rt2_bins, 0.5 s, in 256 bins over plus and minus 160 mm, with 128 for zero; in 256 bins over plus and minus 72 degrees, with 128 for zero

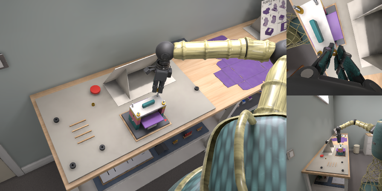R 611 -373 206, -5 5 -100, 71 -70 -7, 13. Base. Camera 130 248 1097, 43 -46 -78, -65 -76 10

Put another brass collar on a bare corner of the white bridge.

0 128 128 123 128 128 129 255 128 128 128
